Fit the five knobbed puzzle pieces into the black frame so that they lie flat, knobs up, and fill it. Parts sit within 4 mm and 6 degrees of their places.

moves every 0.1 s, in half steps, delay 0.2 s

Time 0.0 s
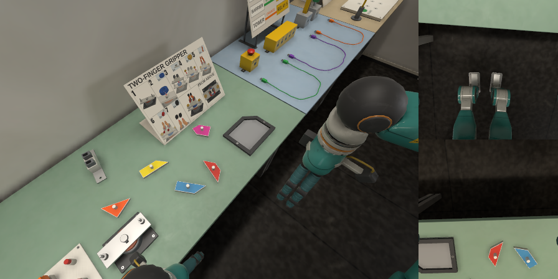C557 R548609294499600501432500426126t500425646i512574647m488574647e616575272 L476635243501600500567499574126t500575645i512426647m488426647e439589179

hold
B500499500
B502497499
B504494498
B505490498
B507486497
B509483496
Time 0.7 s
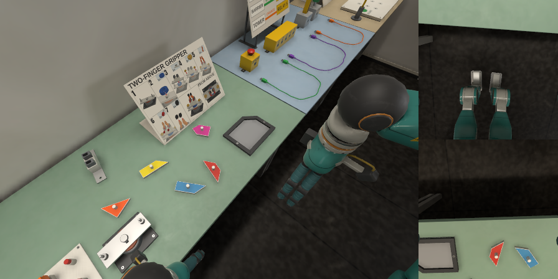C557 R549609296499600501432500426126t500425646i512574647m488574647e616575273 L477635244501600500568499574126t500575645i512426647m488426647e439589181

B510481496
B511478495
B513475494
B514473494
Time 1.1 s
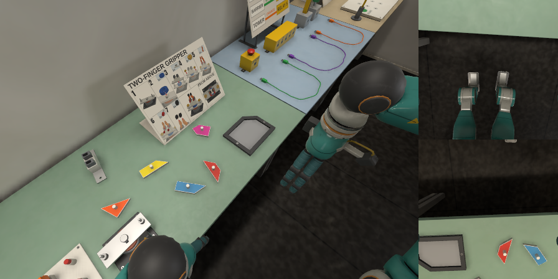C557 R552609303499600501432500427126t500425646i512574647m488574647e619575280 L480635253501600500568499573126t500575645i512426647m488426647e441589190

B516471493
B517468493
B517466492
B518465492
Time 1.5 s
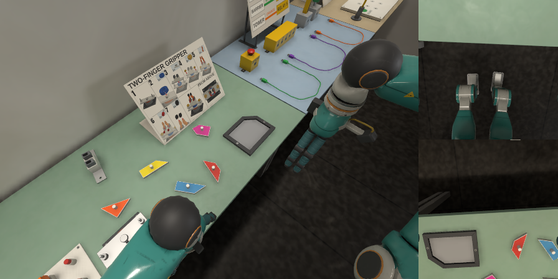C557 R558609316499600501430500428126t500425646i512574647m488574647e625575292 L485635267501600500570499572126t500575645i512426647m488426647e445589205

B519464491
B520462491
B520461491
B521461491
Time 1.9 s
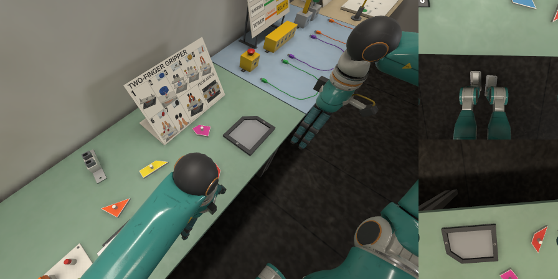C557 R566609332499600501428500430126t500425646i512574647m488574647e632575306 L492635285501600500572499570126t500575645i512426647m488426647e450589224

B521461491
B521460491
B520460491
B520461491
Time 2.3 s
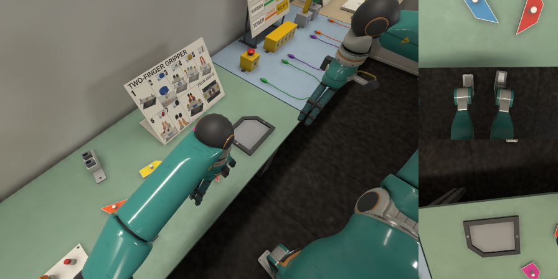C557 R576609350499600501427500432126t500425646i512574647m488574647e641575323 L500635305501600500573499568126t500575645i512426647m488426647e457589245

B520462491
B519463492
B519464492
B518466492
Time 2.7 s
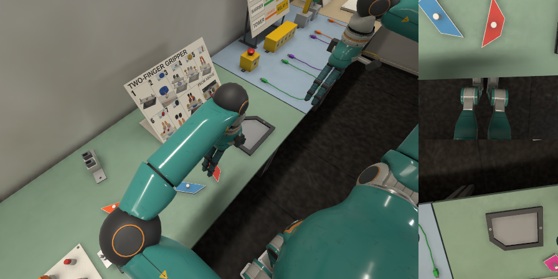C557 R586609368499600501425500434126t500425646i512574647m488574647e650575339 L509635325501600500575499566126t500575645i512426647m488426647e464589266

B517467492
B516469493
B515472494
B513475494
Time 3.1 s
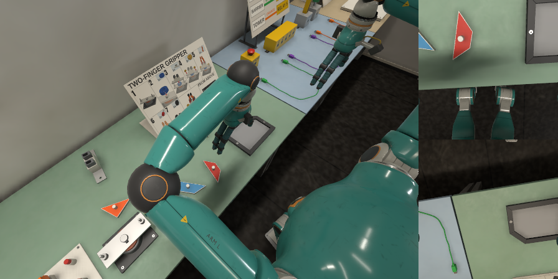C557 R595609384499600501423500436126t500425646i512574647m488574647e659575353 L517635343501600500577499564126t500575645i512426647m488426647e471589285

B512477494
B511479495
B509482496
B507486497
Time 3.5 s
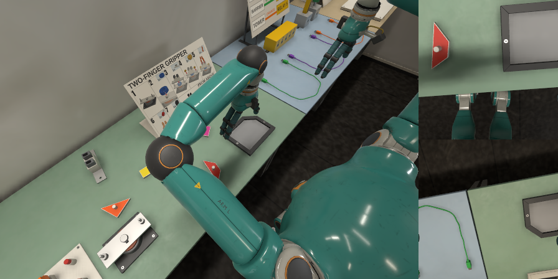C557 R602609395499600501422500437126t500425646i512574647m488574647e666575363 L523635356501600500578499563126t500575645i512426647m488426647e476589299

B506489498
B504492498
B503495499
hold
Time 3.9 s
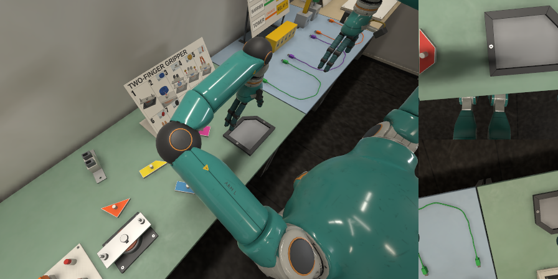C557 R607609402499600501421500438126t500425646i512574647m488574647e670575369 L527635363501600500579499562126t500575645i512426647m488426647e480589306

hold
hold
hold
hold
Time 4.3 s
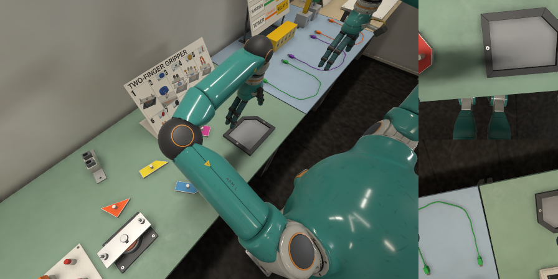C557 R607609403500600501421500438126t500425646i512574647m488574647e670575370 L528635365501600500579499562126t500575645i512426647m488426647e480589308

hold
hold
L488502493t500498500i500502500m500502500
L472504484t500490500i500510500m500510500
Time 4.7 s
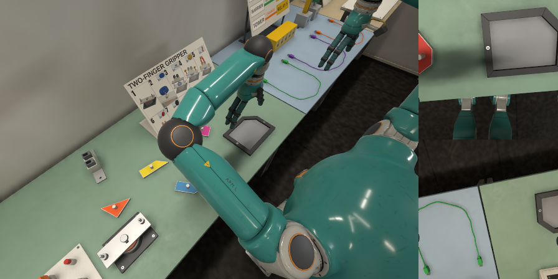C557 R607609403500600501421500438126t500425646i512574647m488574647e670575370 L528635365501600500579499562126t500575645i512426647m488426647e480589308

L449506471t500488500i500512500m500512500
L430508461t500489500i500511500m500511500
L415510454t500492500i500511500m500511500
L411512450t500494500i500511500m500511500
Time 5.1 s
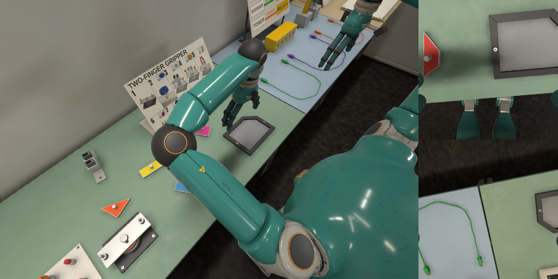C557 R607609403499600501421500438126t500425646i512574647m488574647e670575370 L522636361501600500579499562115t500567646i512435647m488435647e476591303

L411512450t500494500i500511500m500511500e457512423
L411512450t500494500i500511500m500511500
L411512448t500493500i500511500m500511500
L411512448t500493500i500511500m500511500
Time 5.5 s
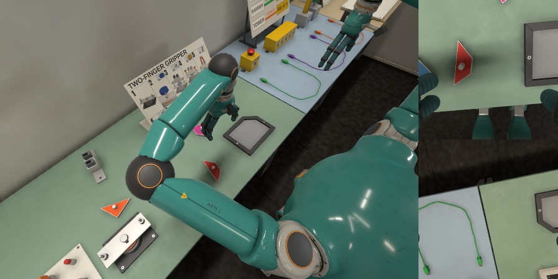C557 R607609403499600501421500438126t500425646i512574647m488574647e670575370 L503639351501600501579499562093t500558646i512447647m488447647e465594288

L409512449t500492500i500511500m500511500
L411512450497500501500t500491500i500512500m500512500
L411512450t500491500i500512500m500512500
L411512450499500502500t500491500i500512500m500512500e495508432
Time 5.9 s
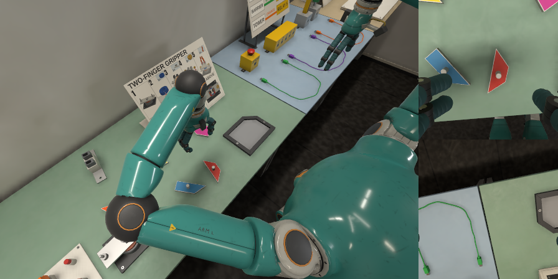C557 R607609403499600501421500438126t500425646i512574647m488574647e670575370 L484641340501600501579499562073t500550646i512460647m488460647e459599271

L409512447t500491500i500513500m500513500
L411510448t500489500i500506500m500506500
L411512450t500488500i500506500m500506500
L411512450t500487500
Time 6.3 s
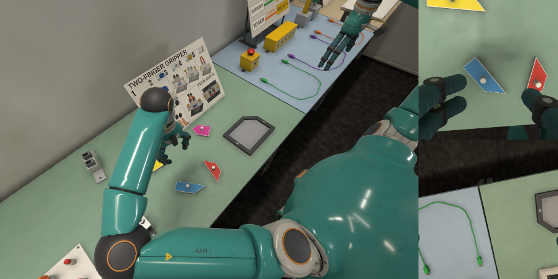C557 R607609403499600501421500438126t500425646i512574647m488574647e670575370 L464644329501600500579499562048t500539646i512474647m488474647e457601256

L411512450t500498499i500503499m500503499
L411512448t500496499i500505499m500505499
L411514448i500501500m500501500
L411514450t500493499i500503499m500503499
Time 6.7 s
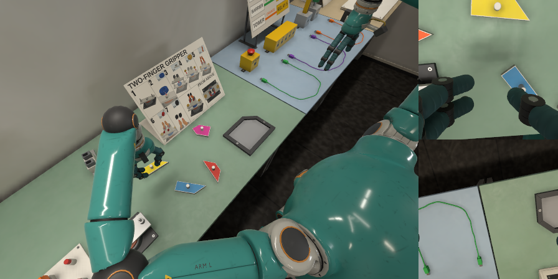C557 R607609403499600501421500438126t500425646i512574647m488574647e670575370 L445646319501600501579499562030t500526646i512479647m488479647e457604247

L411516450497500501500e503500488
L415522450t500498500i500499500m500499500
L422534455i500499500m500499500
L430550461t500500501i500498501m500498501
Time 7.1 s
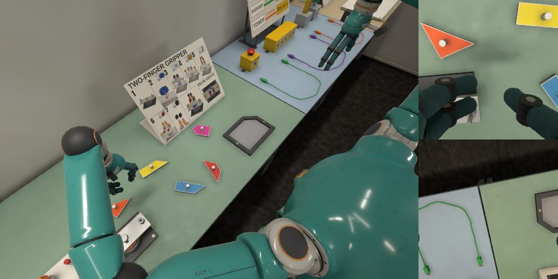C557 R607609403499600501421500438126t500425646i512574647m488574647e670575370 L425650308501600500579499562023t500522645i512482646m488482646e458606242

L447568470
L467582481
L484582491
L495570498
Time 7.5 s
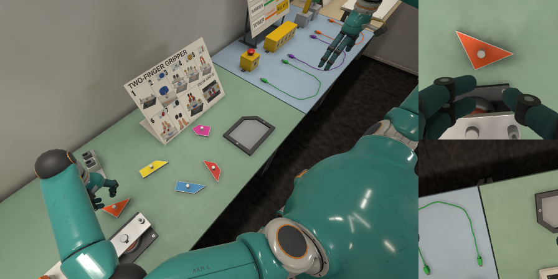C557 R607609403500600501421500438126t500425646i512574647m488574647e670575370 L410660299501600500579500562024t500522645i512481646m488481646e457609242

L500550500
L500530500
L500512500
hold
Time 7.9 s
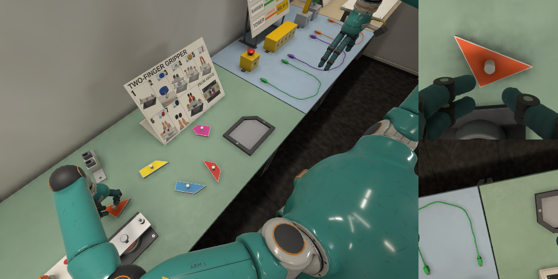C557 R607609403499600501421500438126t500425646i512574647m488574647e670575370 L408675298500600500579500562024t500522646i512480647m488480647e456612242

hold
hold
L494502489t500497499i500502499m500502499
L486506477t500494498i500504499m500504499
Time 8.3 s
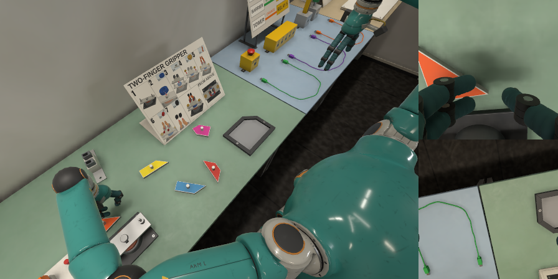C557 R607609403499600501421500438126t500425646i512574647m488574647e670575370 L408677298500600500579500562024t500522646i512480647m488480647e456613241

L477510464t500498500i500501500m500501500
L473512458t500496499i500503499m500503499
L476510461t500502501i500499501m500499501
L482510470
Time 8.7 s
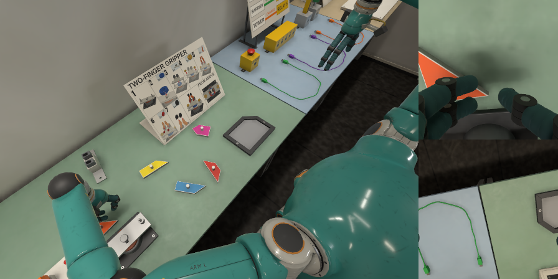C557 R607609403500600501421500438126t500425646i512574647m488574647e670575370 L405678294500600500579500562018t500518644i512483646m488483646e457613240

L489522484t500502501
L498534495t500497500i500504500m500504500
L500530500t500495500i500506500m500506500
L500522500
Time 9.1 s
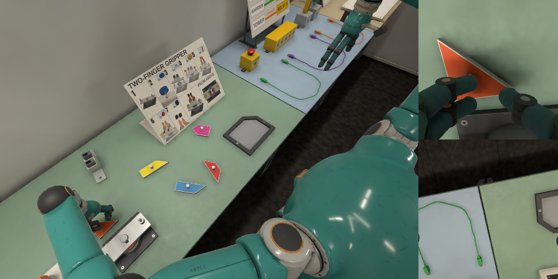C557 R607609403499600501421500438126t500425646i512574647m488574647e670575370 L401681287500600500578500562020t500519645i512482647m488482647e457614238

Lt500496500i500503501m500503501
Lt500495500i500503501m500502501
L500510500i500503501m500502501
Lt500495500i500503501m500503501
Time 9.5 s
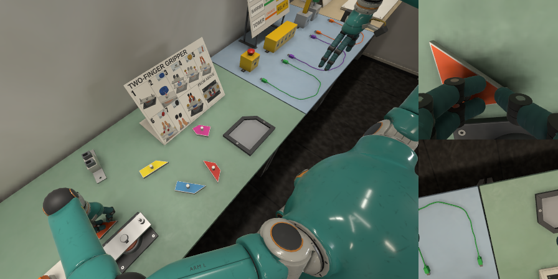C557 R608609403499600501421500438126t500425646i512574647m488574647e670575370 L401684287500600500578500562007t500514645i512490646m488491645e457615238

Lt500495500i500503500m500502501
Lt500495500i500502500m500502501
Lt500498499m500500501
Lt500495498i500504499m500503499
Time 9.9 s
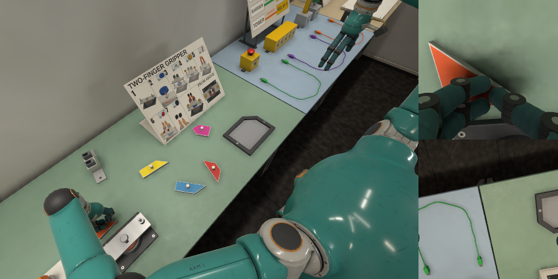C557 R607609403499600501421500438126t500425646i512574647m488574647e670575370 L401685287500600500578500562000t500508645i512494646m488495646e457615238

Lt500492496i500507497m500506497
L500500500
L500496500t500498500i500502500m500501500
L500488500t500499500i500501500
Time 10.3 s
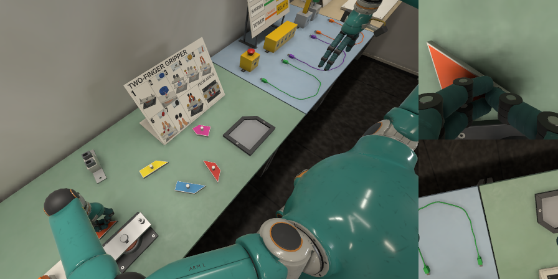C557 R607609403500600501421500438126t500425646i512574647m488574647e670575370 L401685287500600500578500562000t500506645i512497646m488497646e457615239

L500476500
L500466500
L500456500
L500452500
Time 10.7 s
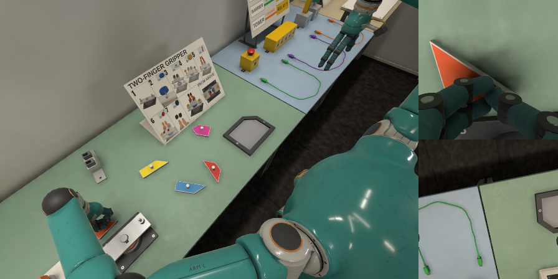C557 R607609403500600501421500438126t500425646i512574647m488574647e670575370 L401683287500600500579500562000t500506645i512497646m488496646e457614238

L500460500
L500472500
L500486500
hold
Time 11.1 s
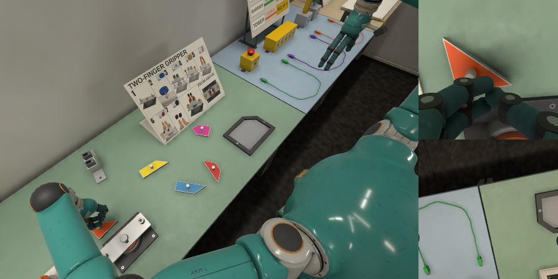C557 R607609403500600501421500438126t500425646i512574647m488574647e670575370 L401674287500600500579500562000t500506645i512497646m488496646e457612238

L500500500
L500500500
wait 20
L500498500
L500488500t500500499i500499500m500500499
L498474499500498500500t500507500i500492500m500493500
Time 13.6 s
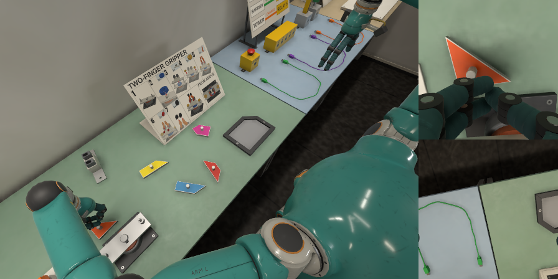C557 R607609403500600501421500438126t500425646i512574647m488574647e670575370 L401672287500600500579500562000t500506645i512497646m488496646e457612238

L495466491500494500500t500513500i500487500m500487500e504486500
L491468485500488500500t500514501i500485501m500485501
L488492482500484500500i500489500
L488522484500484500500t500505500
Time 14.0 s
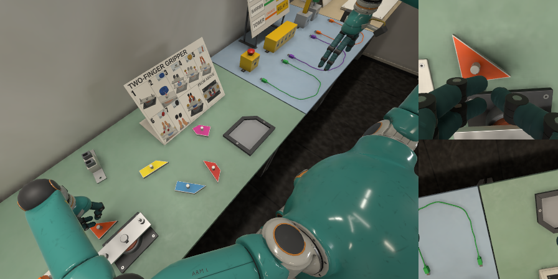C557 R607609403500600501421500438126t500425646i512574647m488574647e670575370 L401666286500600500577500564008t500514645i512489646m488489646e458610238

L490546487500490500500i500497500m500497500
L496554494500496500500
L500544500
L500526500
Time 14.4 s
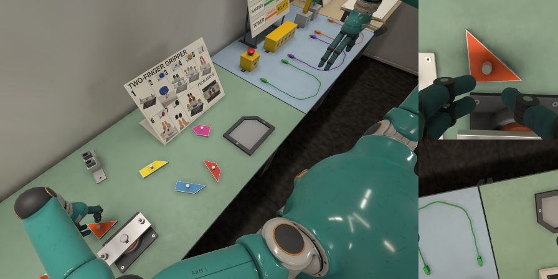C557 R607609403500600501421500438126t500425646i512574647m488574647e670575370 L398672283500600500570500571023t500521645i512480646m488481647e458611238

L500510500
hold
hold
L500512500m500501500
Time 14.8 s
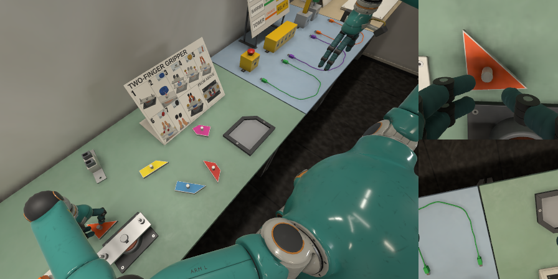C557 R607609403499600501421500438126t500425646i512574647m488574647e670575370 L398677283500600500570500571024t500521645i512480647m488480647e457612238

L500524500t500497499i500503499m500503499
L499534502t500498500i500502500m500502500
L500534500t500497499i500503499m500502499
L500528500t500498500i500502500m500502500
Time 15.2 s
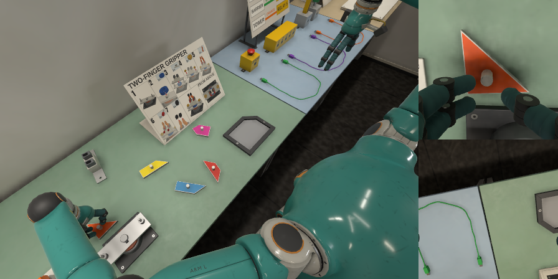C557 R607609403500600501421500438126t500425646i512574647m488574647e670575370 L398680283500600500570500571022t500520645i512481646m488481646e457613238

L500516500t500496500i500504500m500504500
L500508500t500497501
Lt500497501i500504501m500504501
L500500500t500496500i500504500m500504500
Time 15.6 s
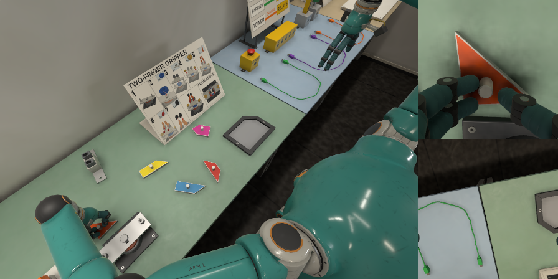C557 R607609403500600501421500438126t500425646i512574647m488574647e670575370 L398685283500600500570500571016t500517645i512484646m488484646e457615238

Lt500495500i500505500m500505500
Lt500495500i500506500m500506500
Lt500501500i500501500m500505500
Lt500501500m500505500
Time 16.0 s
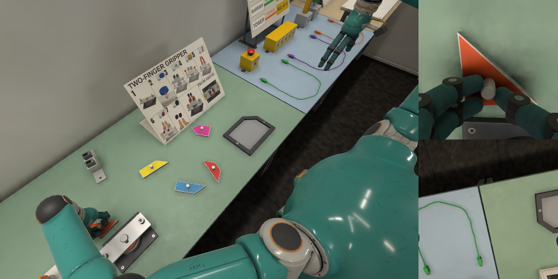C557 R607609403500600501421500438126t500425646i512574647m488574647e670575370 L398685283500600500570500571008t500513646i512488647m488489647e457615238

Lt500497499i500503499m500501500
Lt500492497i500506498m500502498
Lt500489496i500508497m500504497
L500496500t500490496i500509496m500505497
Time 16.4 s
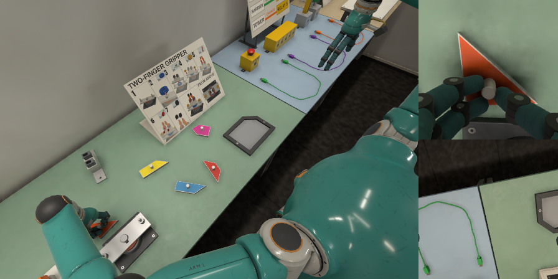C557 R607609403500600501421500438126t500425646i512574647m488574647e670575370 L398685283500600500570500571005t500513646i512488647m488493647e457615238

L500488500
L500476500t500493497i500511496
L500466500
L500456500
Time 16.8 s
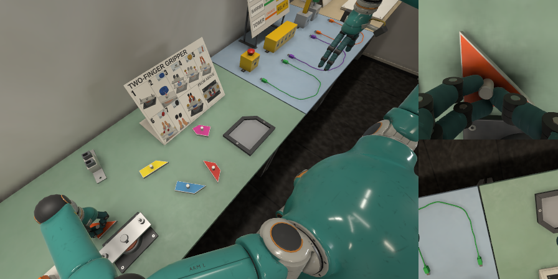C557 R607609403500600501421500438126t500425646i512574647m488574647e670575370 L398684283500600500570500571000t500510645i512487647m488497644e457614238

L500452500
L500460500
L500472500
L500486500
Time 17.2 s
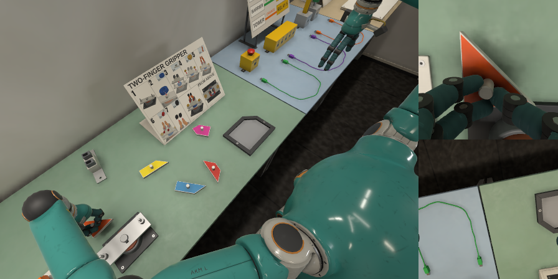C557 R607609403500600501421500438126t500425646i512574647m488574647e670575370 L398674283500600500570500571000t500510645i512487647m488498644e457612237

L500494500500498500500
hold
hold
L499486502t500495498i500510497m500500501
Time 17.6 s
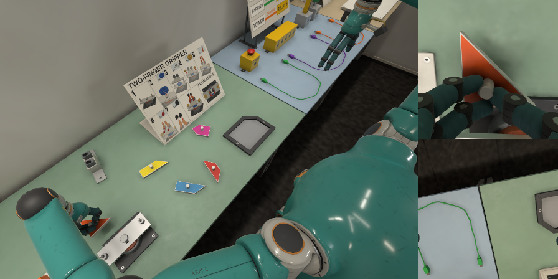C557 R607609403500600501421500438126t500425646i512574647m488574647e670575370 L398671283500600500570500572000t500510645i512487647m488498644e458612237

L499466502i500509497m500499501
L505440504500504500500t500497499i500508497m500498501
L512422507500506500500
L528422521500512500500t500497499m500498501
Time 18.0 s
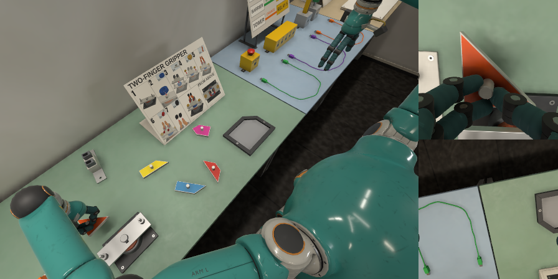C557 R607609403500600501421500438126t500425646i512574647m488574647e670575370 L398667283500600500570500572000t500510645i512487648m488497645e458611238

L546436535500518500500t500497499
L565458550500524500500i500507497
L578476560500528500500t500497499m500499500e507482494
L586490564500530500500e503488499
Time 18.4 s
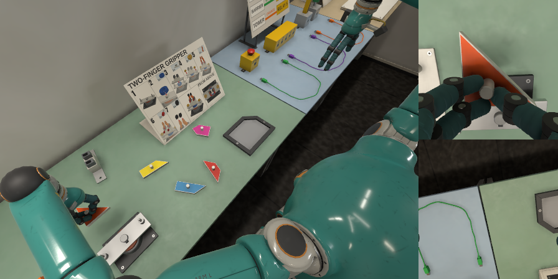C557 R607609403500600501421500438126t500425646i512574647m488574647e670575370 L406651289499600501577500563002t500511646i512488647m488495645e459608237

L587496566501528498500e500494504
L587502566501528498500
L586500568501528498500
L587502566500530500500
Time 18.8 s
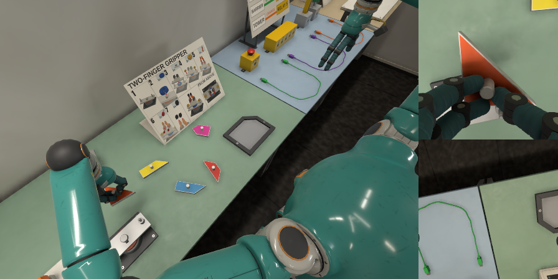C557 R607609403500600501421500438126t500425646i512574647m488574647e670575370 L425649303499600501589500545003t500511646i512488647m488495645e459605237

L587500566500530500500
L587500566503528499500
L587500566501528498500e494494550
L587500566500528500500e495492552
